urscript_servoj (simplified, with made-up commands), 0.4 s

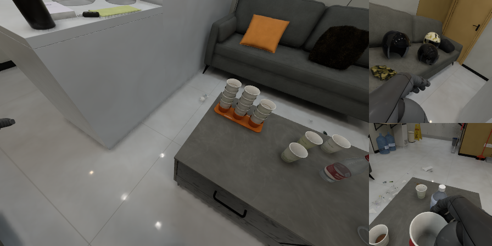R joints 83 108 -56 106 53 -93 141, 402 -709 740, 39 -33 -86, -64 -77 0, 58, tips 15 9 125, 21 82 126, 4 82 126, -12 77 121, -28 79 109. L joints 7 146 35 143 -101 98 28, 500 321 825, 80 22 -56, 27 -96 0, 96, tips 15 12 123, 21 -106 124, 4 -106 125, -13 -107 122, -28 -104 102. Torso joints 21. Base. Camera 326 -16 1031, 62 -15 -77, -14 -99 7
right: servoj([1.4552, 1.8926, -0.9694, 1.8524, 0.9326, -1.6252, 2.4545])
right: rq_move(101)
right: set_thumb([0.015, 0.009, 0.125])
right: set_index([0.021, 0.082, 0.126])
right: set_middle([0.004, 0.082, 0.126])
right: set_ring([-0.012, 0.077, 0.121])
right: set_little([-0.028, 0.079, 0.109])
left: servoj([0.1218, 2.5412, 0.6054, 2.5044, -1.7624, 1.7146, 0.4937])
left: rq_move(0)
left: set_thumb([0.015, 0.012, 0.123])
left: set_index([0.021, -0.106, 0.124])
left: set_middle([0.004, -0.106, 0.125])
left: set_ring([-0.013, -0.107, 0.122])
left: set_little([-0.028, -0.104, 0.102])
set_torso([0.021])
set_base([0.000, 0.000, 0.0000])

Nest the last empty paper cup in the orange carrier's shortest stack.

right: servoj([1.4382, 1.6449, -0.7990, 1.8202, 0.8191, -1.7134, 2.3159])
right: rq_move(141)
right: set_thumb([0.015, 0.012, 0.125])
right: set_index([0.021, 0.081, 0.126])
right: set_middle([0.004, 0.081, 0.125])
right: set_ring([-0.012, 0.076, 0.121])
left: servoj([0.1228, 2.5409, 0.6057, 2.5052, -1.7621, 1.7148, 0.4938])
